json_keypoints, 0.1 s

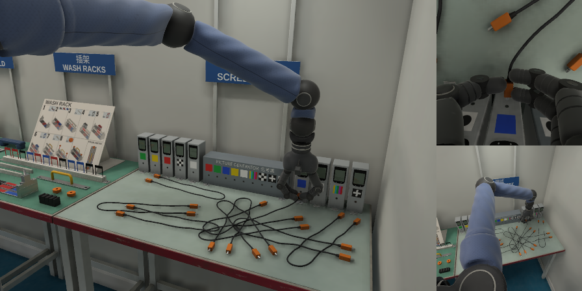R 757 -745 40, 12 -3 -99, 9 100 -2, 4, tips 0 -15 159, 15 9 160, -15 14 160. Base. Camera -308 -783 543, 91 28 -30, 30 -96 2
{"arm": {"points": [743.1, -742.3, 158.8, 756.1, -757.3, 39.8, 758.1, -733.3, 39.5], "thumb": [0.0, -15.4, 158.9], "index": [15.2, 8.8, 160.1], "middle": [-15.2, 13.6, 160.1]}, "base": [0.0, 0.0, 0.000]}

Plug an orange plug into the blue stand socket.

{"arm": {"points": [750.2, -743.9, 159.2, 762.2, -756.1, 40.0, 763.8, -736.2, 39.8], "thumb": [0.0, -1.2, 149.7], "index": [15.2, -3.2, 153.0], "middle": [-15.2, 1.5, 153.8]}, "base": [0.0, 0.2, 0.000]}
